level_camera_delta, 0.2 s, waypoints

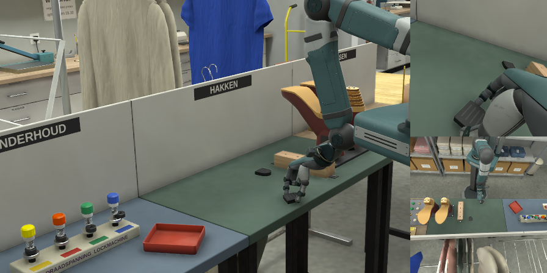R 227 621 1518, -32 94 -15, -43 0 90, 27, tips 15 15 124, 15 72 126, 7 43 68. Base. Camera 1440, -1 28 96, 100 4 0

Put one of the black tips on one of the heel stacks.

R500489500498505504504t500496500i500504500m500500501 B500500500
